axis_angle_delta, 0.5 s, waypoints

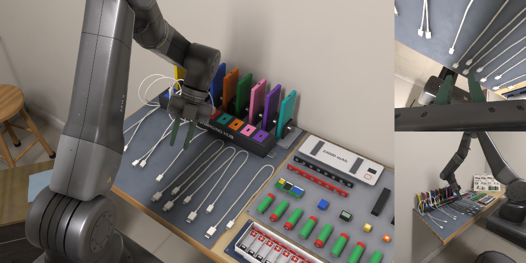R 436 73 118, -54 -4 -84, 51 -81 -29, 27. Base. Camera -119 -424 836, 58 46 -67, 60 -80 -2

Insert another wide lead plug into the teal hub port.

position: -8.1 -0.5 -3.9; rotation: -0.58 0.59 -0.57 39.4
base: 0.0 0.0 0.0
